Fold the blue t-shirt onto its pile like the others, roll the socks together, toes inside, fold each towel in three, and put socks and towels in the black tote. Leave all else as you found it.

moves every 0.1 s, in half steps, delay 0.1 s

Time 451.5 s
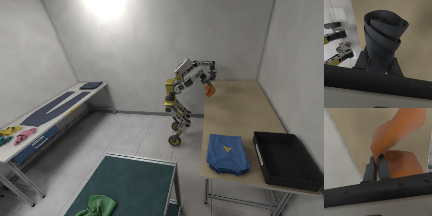C532 R625713678558579481425561524007e549671632 L654726763505600498584495447035e604682818

B500500493
B500500496
hold
B500500498
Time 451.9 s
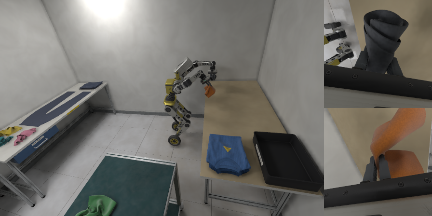C532 R624713676558579480425561526007e546671631 L654726760505600498583495445035e606682816

B500500496
B500500494
B500500492
B500500490
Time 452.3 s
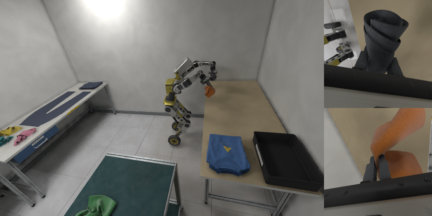C532 R623713675558579479426561527007e545671631 L654726758505600498583495444035e607682815

B500500488
B500500487
B500500485
R500500500502502499500 B500500484
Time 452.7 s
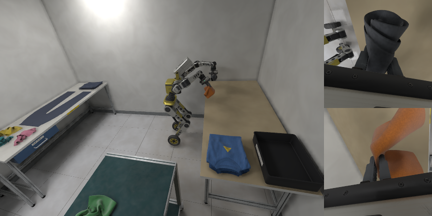C532 R621713671557579477427561529007e541671630 L655726754505600498581495441035e609682812

B500500483
B500500483
B500500483
B500500484
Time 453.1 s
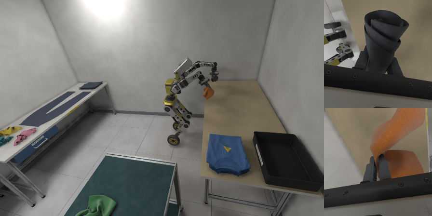C532 R617713666556579474429561534007e536671629 L655726747504600497578495437035e612682807

B500500484
B500500485
B500500487
B500500489
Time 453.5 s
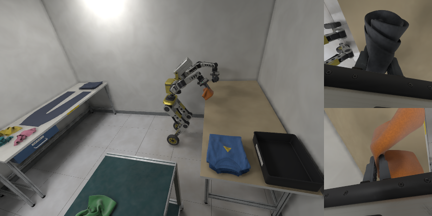C532 R614713661555579472430561537007e530671628 L655726740504600497575495434035e615682802

B500500491
B500500493
B500500495
hold
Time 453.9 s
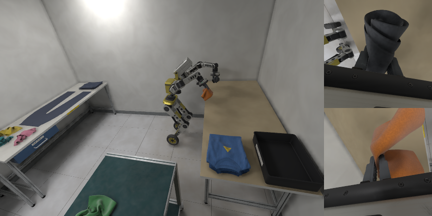C532 R611713659554579470431561539007e527671628 L655726736504600497573495432035e617682800

B500500499
B500500497
B500500494
B500500492
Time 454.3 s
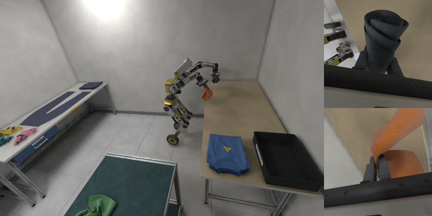C532 R611713658553579470432561539007e526671628 L655726735504600497572495431035e618682799

B500500490
B500500488
B500500487
B500500485
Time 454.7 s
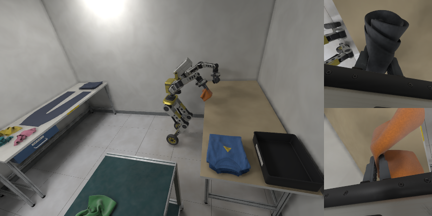C532 R608713655553579468433561541007e523671628 L655726731504600497570495429035e619682796

B500500484
B500500483
B500500483
B500500483
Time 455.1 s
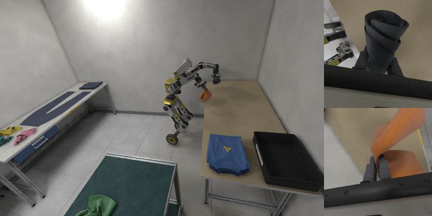C532 R604713651551579466435561545007e517671628 L654726725504600497567495426035e622682791

B500500484
B500500485
B500500486
B500500487
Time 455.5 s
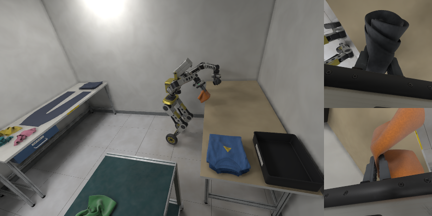C532 R599713647549579463437561548007e512671628 L653726718504600497563495422035e624682786

B500500489
B500500491
B500500493
hold
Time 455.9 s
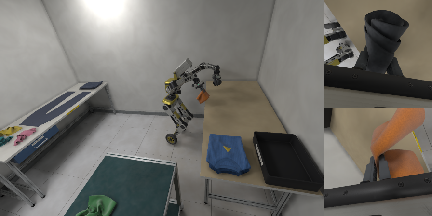C532 R596713644548579462439561550007e508671628 L652726714504600496560495420035e625682782

B500500498
hold
B500500497
B500500494
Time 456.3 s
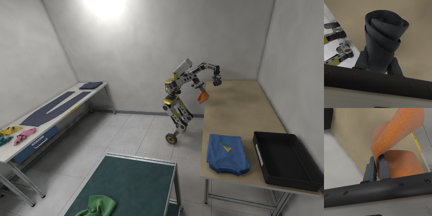C532 R595713644548579461439561550007e507671628 L652726712504600496560495420035e626682781

B500500491
B500500489
B500500487
B500500486
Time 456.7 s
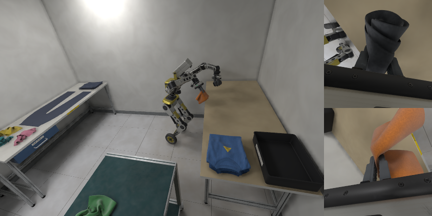C532 R593713642547579460440561552007e504671628 L651726709504600496558495418035e627682779

B500500485
B500500484
B500500483
B500500483
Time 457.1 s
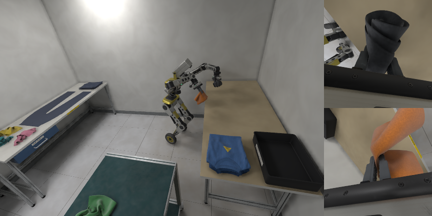C532 R588713639545579458443561554007e499671629 L650726703503600496554495416035e628682774

B500500483
B500500484
B500500485
B500500486
